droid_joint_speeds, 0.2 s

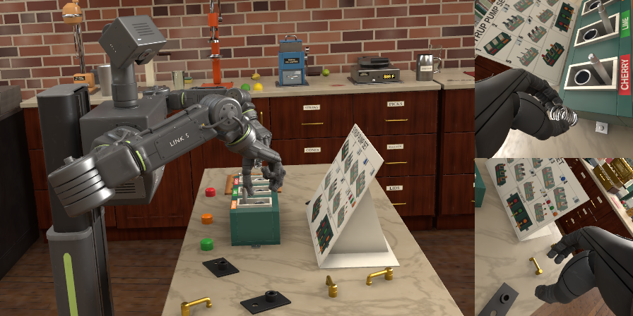R joints 68 96 -44 125 106 -71 1, 391 -331 1053, 0 0 -100, 85 52 0, 41, tips 13 12 105, 20 66 106, 5 66 105, -8 34 55, -18 32 50. L joints 87 99 -84 125 107 -58 -25, 381 339 947, 0 1 -100, -68 73 0, 19, tips 13 -23 105, 20 -55 105, 6 -54 105, -8 -36 47, -18 -35 43. Torso joints 647. Base. Camera 393 -1601 1448, -4 97 -25, 100 3 -5

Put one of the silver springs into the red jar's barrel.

[0.00, 0.00, 0.00, 0.00, 0.00, 0.00, 0.00, 0.48, 0.000, 0.000, 0.000, 0.000, 0.000, 0.000, 0.000, 0.000, 0.000, 0.000, 0.000, 0.000, 0.000, 0.000, 0.000, -0.02, -0.57, 0.13, 0.05, 0.21, -0.22, -0.36, 0.95, 0.000, 0.000, 0.000, 0.000, 0.000, 0.000, 0.000, 0.000, 0.000, 0.000, 0.000, 0.000, 0.000, 0.000, 0.000, 0.000, 0.000, 0.000, 0.00]
